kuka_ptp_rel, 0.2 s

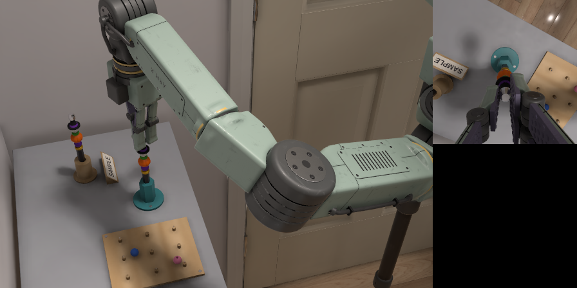R joints -9 108 75 88 72 105 83, 638 -318 171, 0 0 -100, -23 97 0, 11. Torso joints 572. Base. Camera 930 478 914, -36 -64 -68, -87 49 0

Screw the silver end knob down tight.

PTP_REL {A1 0.08, A2 -0.18, A3 -0.21, A4 -0.01, A5 0.23, A6 0.25, A7 23.51}
GRIP(8.0)
